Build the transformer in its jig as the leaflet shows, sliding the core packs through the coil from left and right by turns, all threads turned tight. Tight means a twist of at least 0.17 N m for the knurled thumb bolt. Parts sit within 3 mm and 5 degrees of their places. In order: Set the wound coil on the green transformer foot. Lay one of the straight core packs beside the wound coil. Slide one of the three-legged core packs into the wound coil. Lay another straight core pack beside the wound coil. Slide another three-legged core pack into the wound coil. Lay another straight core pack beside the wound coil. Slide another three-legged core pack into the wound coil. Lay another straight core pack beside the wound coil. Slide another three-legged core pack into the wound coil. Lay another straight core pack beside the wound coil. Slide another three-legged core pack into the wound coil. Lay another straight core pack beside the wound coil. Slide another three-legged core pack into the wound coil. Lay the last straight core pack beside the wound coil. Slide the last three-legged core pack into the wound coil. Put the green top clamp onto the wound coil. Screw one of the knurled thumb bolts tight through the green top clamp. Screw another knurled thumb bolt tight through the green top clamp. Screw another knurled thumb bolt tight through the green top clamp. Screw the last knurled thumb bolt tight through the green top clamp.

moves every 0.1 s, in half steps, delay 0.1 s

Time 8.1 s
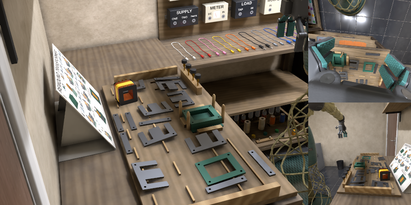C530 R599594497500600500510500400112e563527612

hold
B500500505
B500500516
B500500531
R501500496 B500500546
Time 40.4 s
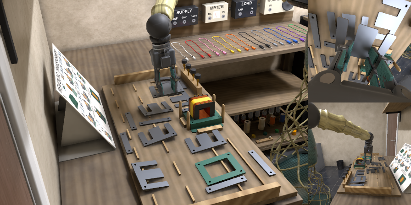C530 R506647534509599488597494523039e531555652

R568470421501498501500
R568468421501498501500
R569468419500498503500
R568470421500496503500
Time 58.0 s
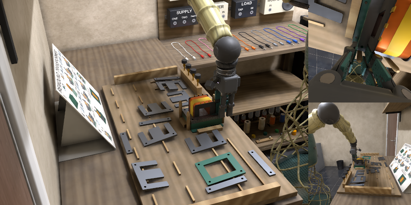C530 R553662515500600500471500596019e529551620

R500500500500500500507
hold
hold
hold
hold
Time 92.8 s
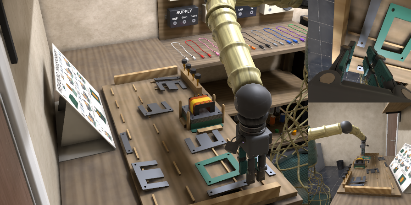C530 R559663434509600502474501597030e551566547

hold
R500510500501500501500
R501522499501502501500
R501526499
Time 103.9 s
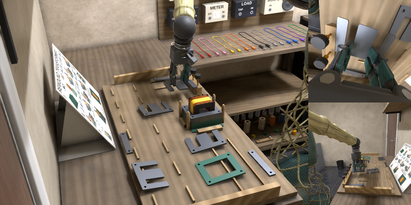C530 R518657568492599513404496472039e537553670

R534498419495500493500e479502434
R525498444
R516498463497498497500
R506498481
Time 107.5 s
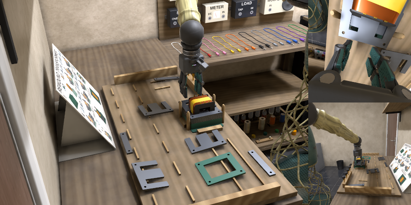C530 R527657545500600500404500471046e532555656

R501528490
R506504484
R510496474
R510498468
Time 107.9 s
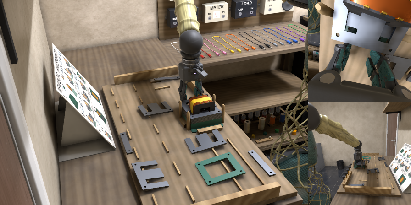C530 R527665544501600500404501471047e530558652

R507500471
R508500480
R505500486
R504500490
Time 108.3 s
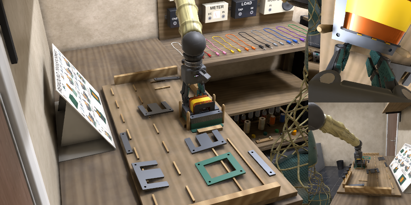C530 R529665539501600500404501471047e530558648

hold
hold
R499482504
R496458510
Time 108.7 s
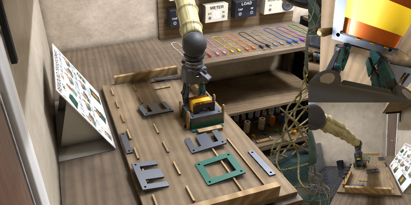C530 R529665538501600500404501472046e529558647

R493426507
R488408495500500500460
R469414469500500500460
R446438447500500500460
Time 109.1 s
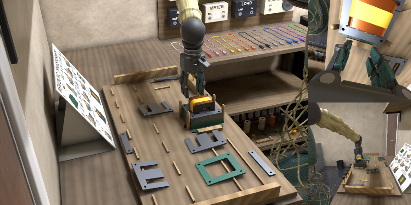C530 R526648538500600499404500471038e532550650

R431476433503500500472e487504434
R425508425e483520421
R422526422e484524414
R422530422
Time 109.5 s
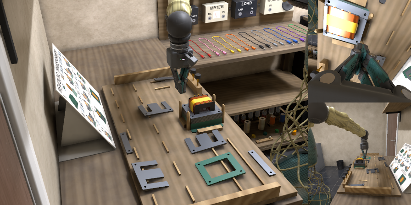C530 R511645523501600501404501471000e529552633

R423532424
R425534422
R423534424497500503500
R423534424
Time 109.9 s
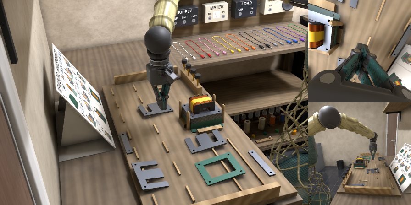C530 R494651506501600501404502471000e527560613

R423532424
R425532425
R428532431
R437528439
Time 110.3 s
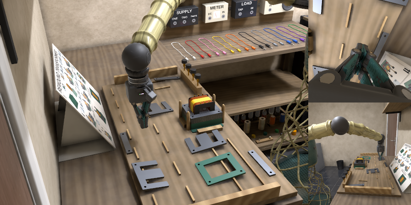C530 R478658490502600500404502471000e529571591

R454520455
R472512471
R485506486
hold
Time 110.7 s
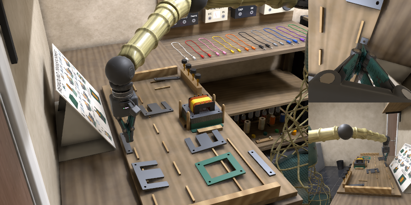C530 R469662482501600500404501471000e532578580

hold
hold
R501514499
R500528500
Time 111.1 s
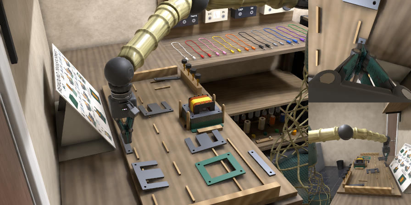C530 R468662482500600500404500471000e532578580

R500534500
R500528500
R501522501
R500516500
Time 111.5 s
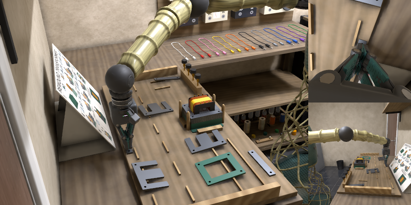C530 R468669481500600500404500471000e532582579

R500510500
R500506500500502500500
R497506506500506500500
R493506513500510500500
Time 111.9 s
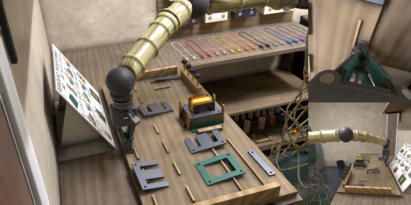C530 R468670482500600500404500472000e532582579

R491506519500512500500
R489506520500514500500
R489506520500514500500
R489506520500514500500
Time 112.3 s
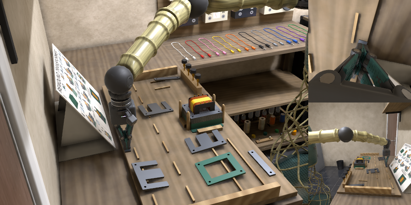C530 R467670485500600500402500480000e531582581

R489506520500514500500
R489506520500514500500
R488506522500514500500
R489506520500512500500
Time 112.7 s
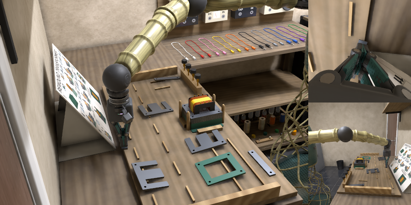C530 R464670489500600500400500492000e530581585

R493506510
hold
hold
R499490501
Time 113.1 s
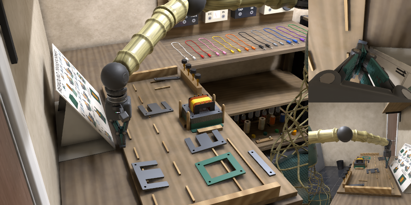C530 R463670491500600500400500496000e530581586

R500476506
R500464527
R499464554
R497474577
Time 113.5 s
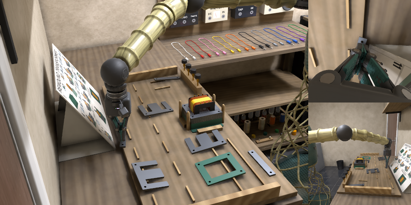C530 R463665495499600500400499496000e528576593

R498490585
R499500578
R498506561501500499530
R499514537
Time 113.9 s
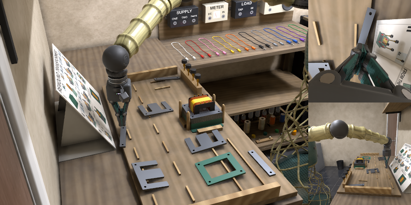C530 R463663510499600500400499496000e526572607

R499518516
R499512507
R500504503
hold
